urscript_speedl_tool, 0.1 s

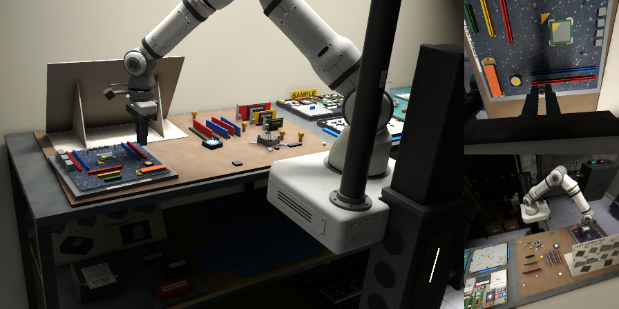R -226 495 1232, 0 100 1, -54 0 84, 11. Base. Camera 1430, 2 39 92, 100 -6 0

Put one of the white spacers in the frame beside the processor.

speedl(in_tool([0.262, 0.002, -0.026, 0.00, -0.03, -0.04]), a=5)
rq_move(236)
set_base([0.000, 0.000, 0.00])
